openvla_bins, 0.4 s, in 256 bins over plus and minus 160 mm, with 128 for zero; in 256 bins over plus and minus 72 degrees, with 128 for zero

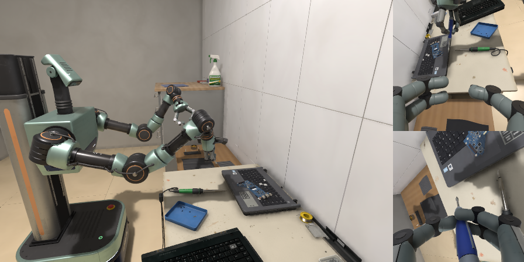R 75 115 953, 21 65 73, -19 76 -62, 1, tips 0 -11 129, 12 3 130, -12 12 132. L -51 -47 1147, 38 83 -42, -92 40 -4, 26, tips 0 22 130, 12 -21 131, -12 -21 131. Camera 575, -1 -95 -30

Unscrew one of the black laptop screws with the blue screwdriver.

147 147 86 122 149 145 0 128 128 128 128 128 128 128 127 127 128 128 128 128 128 128 54 128 128 128 128 128 128 128 128 128
